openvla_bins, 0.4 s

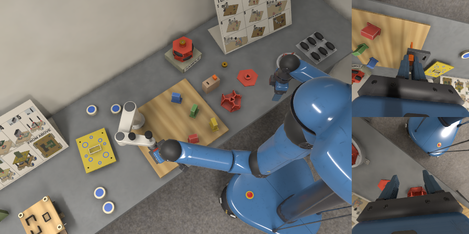R 451 -115 1412, 5 41 91, -12 91 -40, 64. L -49 144 1278, -14 14 98, -82 54 -20, 13. Base. Camera 1400, -5 -41 -91

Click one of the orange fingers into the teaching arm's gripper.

128 128 128 128 128 128 174 128 130 133 128 127 128 0 128 128 128
